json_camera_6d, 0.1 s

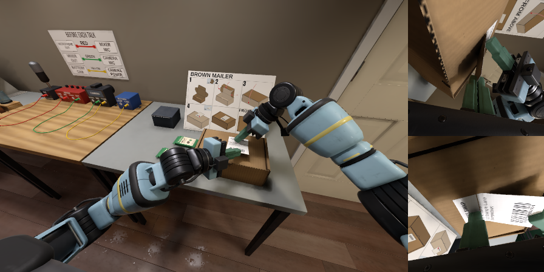R 131 10 522, -49 59 64, -25 60 -76, 0. L 106 54 447, 83 -9 55, 10 -95 -31, 0. Base. Camera 445, 0 -78 -63
{"right": {"position": [0.131, 0.010, 0.522], "rotation": [0.831, 0.535, 0.149, -0.253, 0.603, -0.757], "gripper": 0.000}, "left": {"position": [0.106, 0.054, 0.447], "rotation": [-0.551, -0.310, 0.774, 0.099, -0.946, -0.308], "gripper": 0.000}, "base": [0.000, 0.000, 0.000]}

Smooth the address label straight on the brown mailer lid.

{"right": {"position": [0.131, 0.015, 0.526], "rotation": [0.833, 0.534, 0.143, -0.254, 0.599, -0.759], "gripper": 0.000}, "left": {"position": [0.106, 0.054, 0.447], "rotation": [-0.551, -0.310, 0.775, 0.099, -0.946, -0.308], "gripper": 0.015}, "base": [0.000, 0.000, 0.000]}
